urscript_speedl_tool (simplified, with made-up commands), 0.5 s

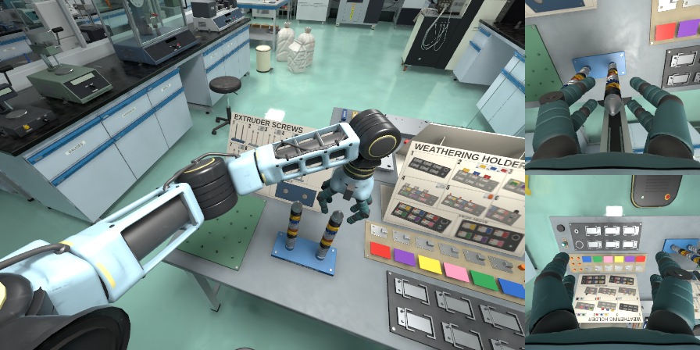R 501 255 72, 0 100 0, -95 0 32, 112, tips 19 -66 131, 19 66 131, -19 66 131, -19 -66 131. L 191 441 310, 0 100 0, 89 0 -46, 45, tips 19 31 131, 19 -31 131, -19 -31 131, -19 30 131. Base. Head 19 46. Camera 687, 0 72 70, 100 0 0

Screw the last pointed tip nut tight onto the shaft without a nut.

right: speedl(in_tool([0.000, 0.000, 0.000, 0.00, 0.00, 0.00]), a=5)
right: rq_move(0)
right: set_thumb([0.000, 0.000, 0.000])
right: set_index([0.000, 0.000, 0.000])
right: set_middle([0.000, 0.000, 0.000])
right: set_ring([0.000, 0.000, 0.000])
left: speedl(in_tool([0.000, -0.009, 0.000, 0.00, -0.01, -0.48]), a=5)
left: rq_move(152)
left: set_thumb([0.000, 0.000, 0.000])
left: set_index([0.000, 0.000, 0.000])
left: set_middle([0.000, 0.000, 0.000])
left: set_ring([0.000, 0.000, 0.000])
set_base([0.000, 0.000, 0.000])
set_head([0.00, 0.00])
